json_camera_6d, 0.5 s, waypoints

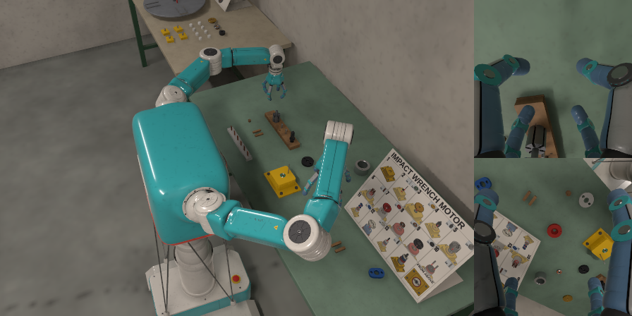R 272 83 1274, 2 68 73, -33 -69 64, 126, tips 0 -73 123, 72 0 123, 0 72 123, -72 0 123. L 176 -305 1997, 2 67 74, 51 -64 58, 66, tips 0 40 123, 39 0 123, 0 -39 123, -39 0 123. Base. Camera 1329, -2 -68 -73
{"right": {"position": [0.272, 0.083, 1.274], "rotation": [-0.943, 0.255, -0.213, -0.332, -0.688, 0.645], "gripper": 0.126, "thumb": [0.000, -0.073, 0.123], "index": [0.072, 0.000, 0.123], "middle": [0.000, 0.072, 0.123], "ring": [-0.072, 0.000, 0.123]}, "left": {"position": [0.176, -0.305, 1.997], "rotation": [-0.863, -0.363, 0.353, 0.505, -0.643, 0.575], "gripper": 0.066, "thumb": [0.000, 0.040, 0.123], "index": [0.039, 0.000, 0.123], "middle": [0.000, -0.039, 0.123], "ring": [-0.039, 0.000, 0.123]}, "base": [0.000, 0.000, 0.000]}

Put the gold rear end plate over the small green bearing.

{"right": {"position": [0.273, 0.084, 1.274], "rotation": [-0.944, 0.253, -0.212, -0.330, -0.689, 0.646], "gripper": 0.126, "thumb": [0.000, -0.073, 0.123], "index": [0.072, 0.000, 0.123], "middle": [0.000, 0.072, 0.123], "ring": [-0.072, 0.000, 0.123]}, "left": {"position": [0.178, -0.304, 1.996], "rotation": [-0.863, -0.363, 0.353, 0.506, -0.643, 0.575], "gripper": 0.066, "thumb": [0.000, 0.040, 0.123], "index": [0.039, 0.000, 0.123], "middle": [0.000, -0.040, 0.124], "ring": [-0.040, 0.000, 0.123]}, "base": [0.060, 0.001, 0.030]}
